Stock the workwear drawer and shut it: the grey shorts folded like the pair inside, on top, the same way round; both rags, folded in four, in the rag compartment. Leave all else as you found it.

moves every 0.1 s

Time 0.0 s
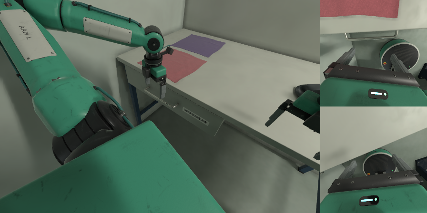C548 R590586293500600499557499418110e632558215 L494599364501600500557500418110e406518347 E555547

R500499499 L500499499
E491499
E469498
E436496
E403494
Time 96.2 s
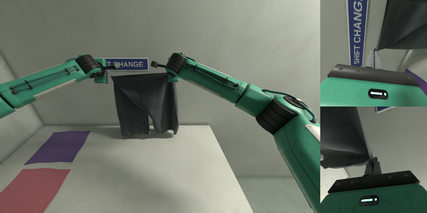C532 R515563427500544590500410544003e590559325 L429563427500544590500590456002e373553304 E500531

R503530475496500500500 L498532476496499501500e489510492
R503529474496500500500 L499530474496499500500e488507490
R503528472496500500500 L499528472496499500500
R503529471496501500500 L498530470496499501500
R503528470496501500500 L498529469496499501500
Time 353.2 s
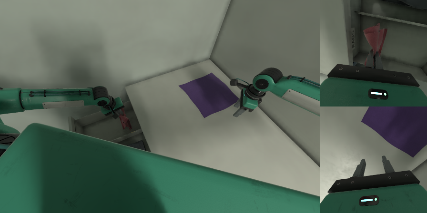C558 R595646332494600497535505593050e651574259 L441675346516598514411521459004e358581299 E514557

L511503503501500498500
L509503503
L507504503501500499500
L506504502501500498500
L503502500
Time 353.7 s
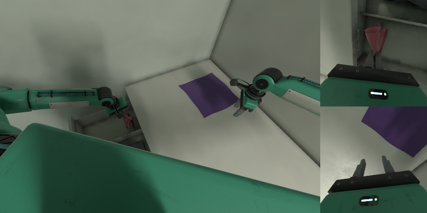C558 R595646332494600497535505593050e651574259 L446678348519597516412524460004e360584301 E514557

L501500499
hold
hold
hold
hold
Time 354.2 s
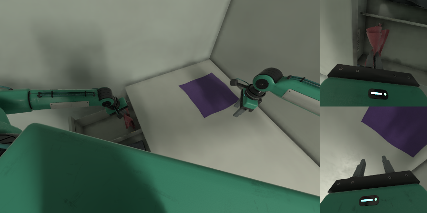C558 R595646332494600497535505593050e651574259 L446678348519597516412524460004e360584301 E514557

hold
hold
hold
hold
hold
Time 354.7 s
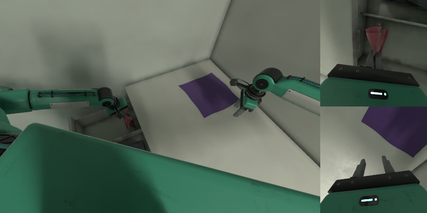C558 R595646332494600497535505593050e651574259 L446678348519597516412524460004e360584301 E514557

L500505499
L499511498
L498513497501500500500
L497511497
L494509497
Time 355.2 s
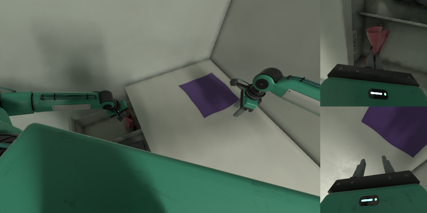C558 R595646332494600497535505593050e651574259 L445683347519597517412524460004e361587301 E514557

L491509495
L487508493
L485506492
L484504492
L484503492
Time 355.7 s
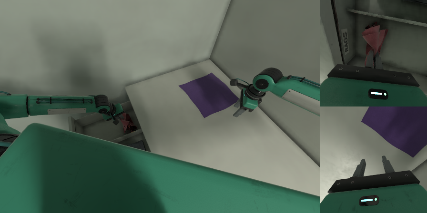C558 R595646332494600497535505593050e651574259 L438687344519597517412525460004e358585297 E514557

L483502491
L481501491
L481501490
L481501490
L480501490
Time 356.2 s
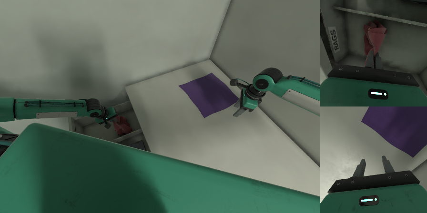C558 R595646332494600497535505593050e651574259 L428689340519597517412524460004e354580292 E514557

L480501491500500499500
L481501490
L482502490
L483502491501500500500
L483503492
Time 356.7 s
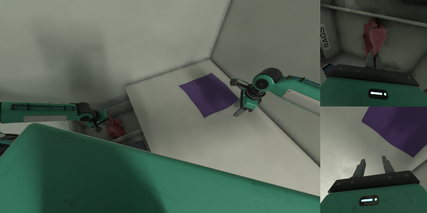C558 R595646332494600497535505593050e651574259 L418690335520596517412525460004e350575286 E514557

L484504492
L486505493
L487506493
L487507493
L488509493
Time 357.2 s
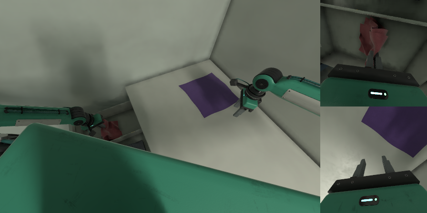C558 R595646332494600497535505593050e651574259 L410693331520596517412525460004e348572283 E514557

L489510494
L489511495
L489512494
L489513494
L489514494
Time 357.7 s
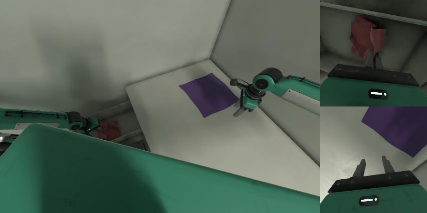C558 R595646332494600497535505593050e651574259 L404700329520596517412525460004e348574283 E514557

L490515494499500501500
L491515494
L494510497500500501500
hold
hold
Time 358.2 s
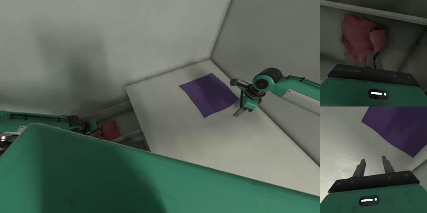C558 R595646332494600497535505593050e652574259 L400707327519597516412524460004e349577284 E514557

hold
L500499499500500501515
L499499499499500502518
L499498498499500502500
L499497498499500502500
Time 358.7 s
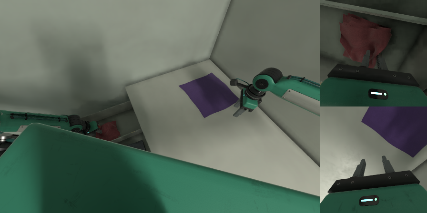C558 R595646332494600497535505593050e652574259 L400706327516597515411521460022e349577284 E514557

L499493498498500504500
L498488498498500506500
L497483498498500506500
L497481498497500506497
L500482500498500504497
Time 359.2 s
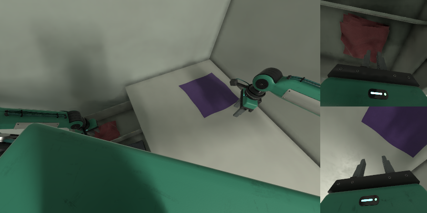C558 R595646332494600497535505593050e651574259 L398699326507599511409511459019e348573283 E514557

L502485503499500502500
L504487507499500502500
L506487510499500502497
L508488513
L509490514500500501500
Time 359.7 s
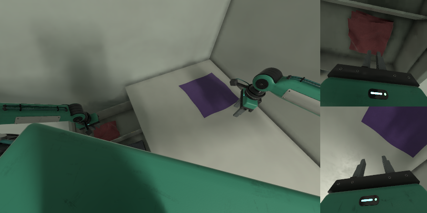C558 R595646332494600497535505593050e651574259 L401692332504599509409507459016e348572284 E514557

L506494509
hold
L500499499
hold
L501495499500500500503
L503477499500500501500
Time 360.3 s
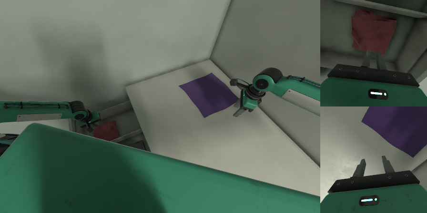C558 R595646332494600497535505593050e652574259 L403690333503600509409507459019e349572284 E514557

L506457499500500501503
L510449500499500501500
L514450501499500501503
L516455503
L517461504499500501503
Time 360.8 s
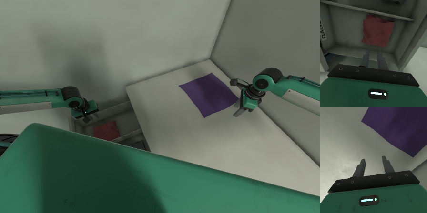C558 R595646332494600497535505593050e651574259 L409664334501600509409505459028e346562279 E514557

L518469505
L519477506499500501500
R500499499501504499500 L522484508
R499500500501507498497 L527489510499500500505
R497500500501508498500 L532491513e513515528
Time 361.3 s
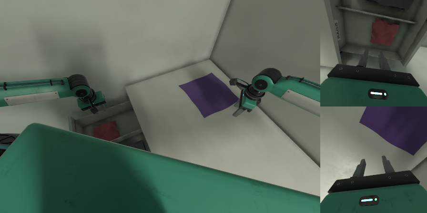C558 R594646332496600498541504591050e651574259 L421655339500600507409503458032e348566285 E514557

R495500500501508498500 L536492516499500499500e517517532
R494500500501508498500 L541492518
R493501500501508498500 L544494518499500499505
R491501501501508499500 L547493520
R490501501501508499500 L549494522499500499500
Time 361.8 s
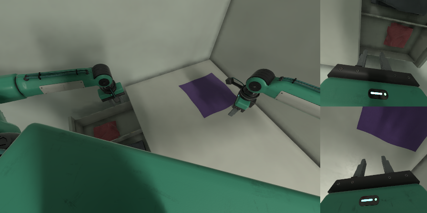C558 R590647333499600500555501584047e650575261 L445651350502600505409504458037e360577303 E514557

R490501501500508498500 L551495522
R490502501500508498500e494500512 L551495522499500499504
R489502501501509498497 L550496522
R489501501501509498500 L549497521500501499503e544511533
R489501501501508498500 L547498520500501499500e543509529
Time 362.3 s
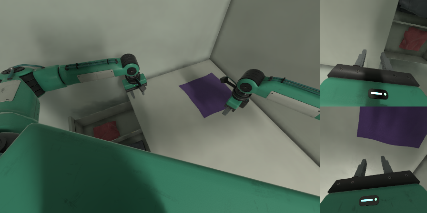C558 R584648334503600501568497574044e647576266 L472650362504600503409504459044e382587323 E514557

R490502502501508499500 L544498519500500499500e543507526
R490502502501507500500 L542499519
R489502503500507500500 L541500519500500500500
R488504504500507500500 L541502518
R487505505500507500500 L541503519
